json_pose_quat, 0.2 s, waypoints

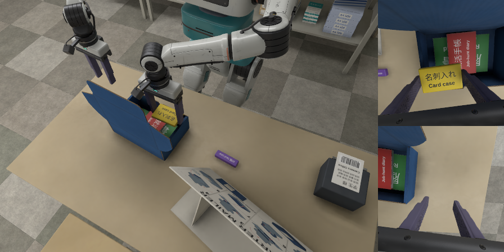R 501 -221 138, 1 0 -100, 2 -100 0, 60. L 507 77 114, -1 0 -100, 9 -100 0, 97. Base. Camera 874 469 823, -43 -35 -83, -56 83 -6
{"right": {"position": [0.501, -0.221, 0.138], "rotation": [0.001, -1.000, -0.010, -0.004], "gripper": 0.060}, "left": {"position": [0.507, 0.077, 0.114], "rotation": [0.002, -0.999, -0.043, 0.006], "gripper": 0.097}, "base": [0.000, 0.000, 0.000]}

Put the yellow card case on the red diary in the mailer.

{"right": {"rotation": [0.002, -1.000, -0.010, -0.004]}, "left": {"position": [0.535, 0.030, 0.114], "rotation": [-0.001, -1.000, -0.026, 0.001], "gripper": 0.093}}
